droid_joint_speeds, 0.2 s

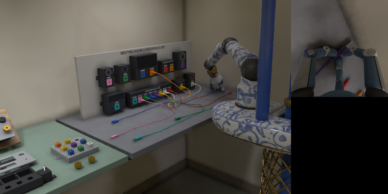R joints 41 69 11 55 -55 45 146, 558 -511 8, 1 -58 -82, -86 -43 29, 14, tips 0 -15 133, 14 9 133, -12 7 132. Torso joints 513. Base. Camera -556 1262 526, 71 -65 -26, -69 -73 -5

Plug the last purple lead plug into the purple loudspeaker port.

[0.00, 0.01, -0.01, 0.00, 0.00, -0.01, 0.01, 0.92, 0.000, -0.017, -0.003, 0.012, 0.007, 0.000, 0.012, -0.007, 0.001, 0.000, 0.000, 0.000, 0.00]
